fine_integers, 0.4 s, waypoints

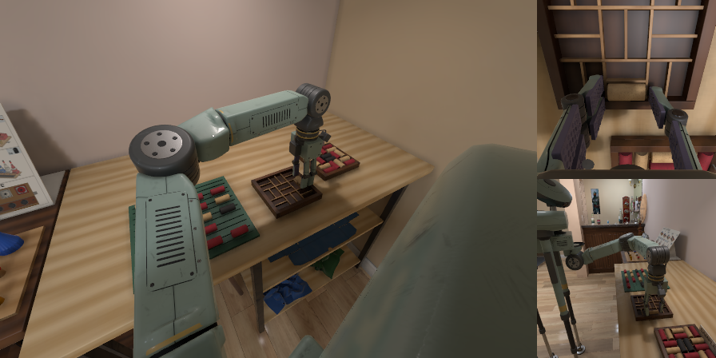R 516 -497 43, 0 0 -100, 97 -26 0, 50. Base. Camera 217 -59 473, 55 -53 -65, -70 -72 0
51570,-49691,4344,24927,19084,8,5030,0,0,0

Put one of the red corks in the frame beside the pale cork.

51468,-47581,7417,26030,17533,0,5355,0,27,0
